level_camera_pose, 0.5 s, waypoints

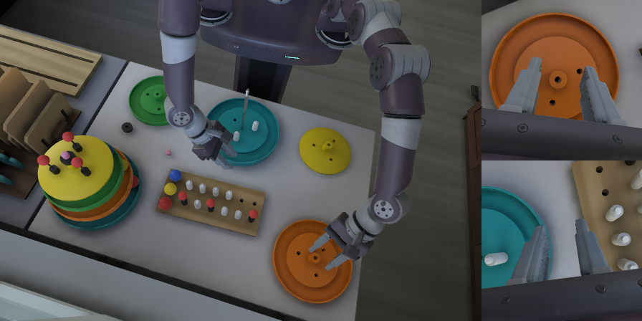R 27 782 375, 55 82 -16, -31 2 -95, 32. L 266 776 115, -39 86 -33, -64 0 76, 46. Base. Camera 887, 7 90 43, 100 -8 0
R507695344555582484469502405032 L566694279461586467436500576046 B500500500

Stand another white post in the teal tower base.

R508700324553582480463501407032
